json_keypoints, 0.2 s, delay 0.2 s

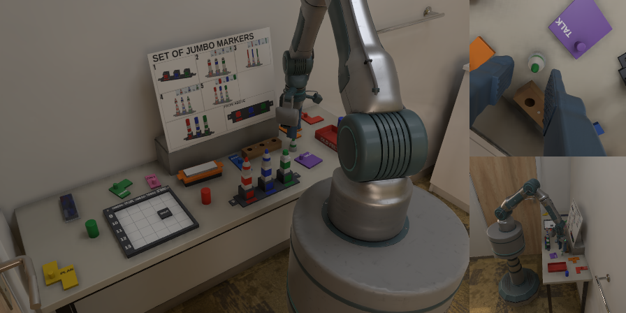R 471 -317 77, 0 0 -100, -43 90 0, 40. Base. Camera -233 610 784, 60 -56 -57, -70 -72 -2
{"arm": {"points": [471.1, -316.7, 196.7, 484.2, -343.4, 76.6, 458.2, -289.6, 76.7]}, "base": [0.0, 0.0, 0.000]}

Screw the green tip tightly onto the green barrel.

{"arm": {"points": [470.3, -319.6, 152.1, 483.2, -346.3, 32.0, 457.3, -292.4, 32.1]}, "base": [0.0, -0.1, 0.000]}
